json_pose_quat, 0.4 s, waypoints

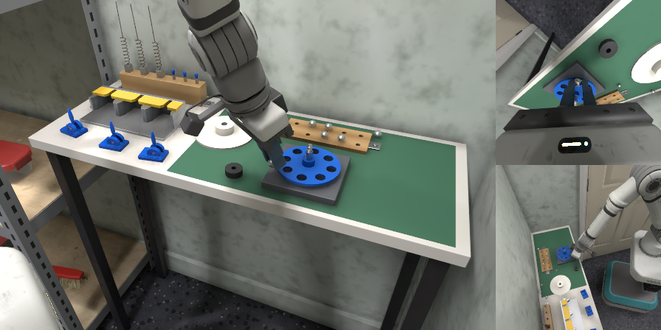R 541 153 817, 36 -5 -93, 14 99 0, 14. Camera 189 -224 1192, 49 63 -60, 78 -63 -2
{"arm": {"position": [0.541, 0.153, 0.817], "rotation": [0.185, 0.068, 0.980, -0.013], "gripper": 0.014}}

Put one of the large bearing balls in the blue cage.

{"arm": {"position": [0.569, 0.114, 0.809], "rotation": [0.187, 0.096, 0.978, -0.017], "gripper": 0.000}}
